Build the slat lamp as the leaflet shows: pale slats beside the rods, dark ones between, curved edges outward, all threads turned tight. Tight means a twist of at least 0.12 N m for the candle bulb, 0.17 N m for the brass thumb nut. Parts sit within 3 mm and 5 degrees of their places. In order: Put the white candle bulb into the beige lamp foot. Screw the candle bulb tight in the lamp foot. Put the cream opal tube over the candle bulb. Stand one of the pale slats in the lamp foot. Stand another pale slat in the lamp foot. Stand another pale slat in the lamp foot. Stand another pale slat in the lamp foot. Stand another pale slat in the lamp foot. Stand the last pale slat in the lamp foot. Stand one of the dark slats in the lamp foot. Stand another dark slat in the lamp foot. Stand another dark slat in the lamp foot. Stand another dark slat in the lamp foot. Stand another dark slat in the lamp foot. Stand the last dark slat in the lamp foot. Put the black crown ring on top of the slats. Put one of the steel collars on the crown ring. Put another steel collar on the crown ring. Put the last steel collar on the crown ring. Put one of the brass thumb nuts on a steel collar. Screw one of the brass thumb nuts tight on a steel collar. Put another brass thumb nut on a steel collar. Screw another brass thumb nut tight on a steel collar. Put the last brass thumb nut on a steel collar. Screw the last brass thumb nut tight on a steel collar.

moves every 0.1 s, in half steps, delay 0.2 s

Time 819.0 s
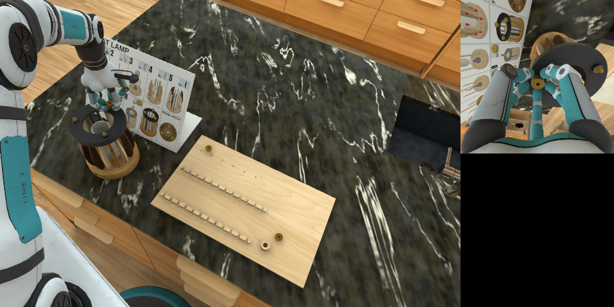C557 R417682411499600499421499438030t500477647i521493646m513519647r486519647l478493647e427566325

R498496496500398500500
R500496496500434500500t500506500i496501500m497496500r503496500l505502500
R501496497500474500500t500501500i495501500m501500500r503495500l505501500
R501498497t500500499i495501500r500499500l501500500
Rt500504498i498500499m498496498r502497498l503501498
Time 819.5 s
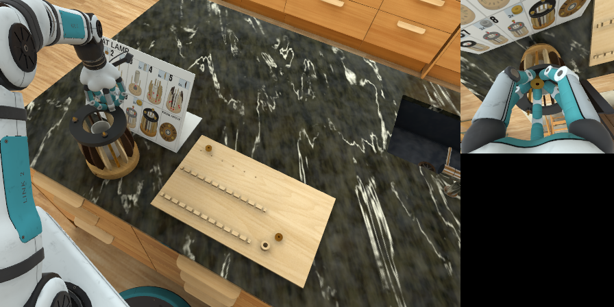C557 R416681411500600498489498401022t500482648i518495647m511516647r489516647l482494647e426566325

R501498497503506501500t500508497i494502496m494492496r505494496l507503496
R501498497502540499500t500509496i491502494m493490495r507491494l510504494
R501498497500582500500t500507497i493502496m494492496r506492495l508503496
R500498496500602500500r506491495l509502496
R500498496500606500500t500508496i491502495m492491494r506490494l509503495
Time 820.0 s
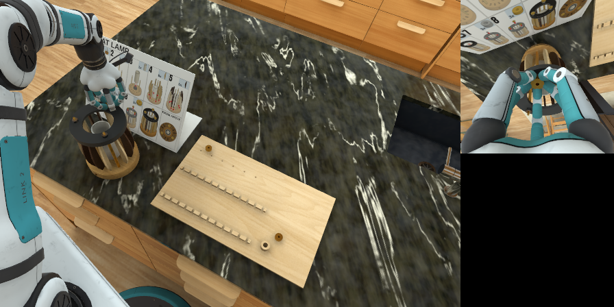C557 R416682411500600499470499405020t500484647i516495646m511515647r489515647l483495646e426566325

R501498497500608500500i490503495m492490494r507489494l511503495
R501498497502608499500
R501498497502606499500m491490494l510503495
R499498498500606500500
R501498497500608500500r506490494
